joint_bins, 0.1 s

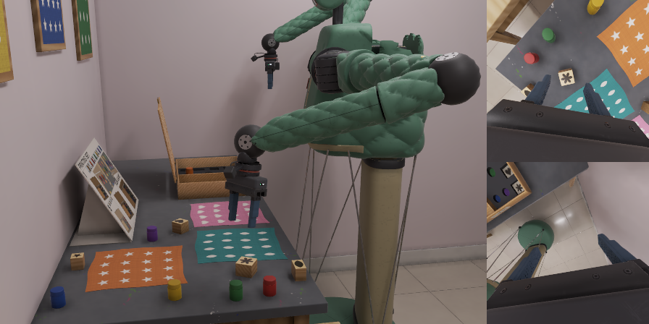R joints 35 136 -49 139 113 -61 11, 321 -584 394, 0 0 -100, 0 -100 0, 110. L joints 83 117 -105 129 -110 67 -115, 345 695 165, 11 13 -99, 76 -66 0, 64. Torso joints 747. Base. Camera 223 1929 635, 9 -97 -24, -100 -9 -1

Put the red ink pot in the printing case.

127 127 126 129 125 130 129 255 129 134 122 124 127 122 119 148 133 128 128 128
